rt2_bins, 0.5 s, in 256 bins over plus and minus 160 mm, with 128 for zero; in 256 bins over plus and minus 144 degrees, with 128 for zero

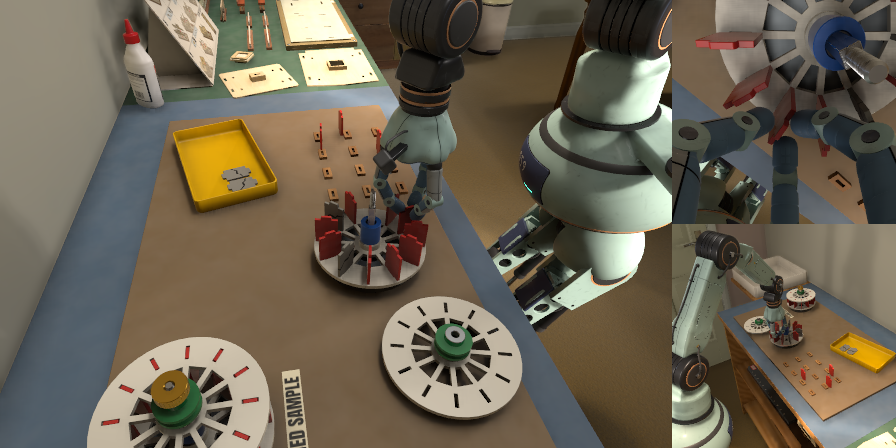R 358 304 88, 0 4 -100, 46 -89 -4, 12, tips 0 -16 146, 11 7 146, -11 7 146. Base. Camera 444 801 487, 3 -75 -66, -100 -4 0

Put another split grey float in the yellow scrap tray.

0 137 123 164 127 128 143 229 128 128 128 128 128 128 128 128 128 128 128 128
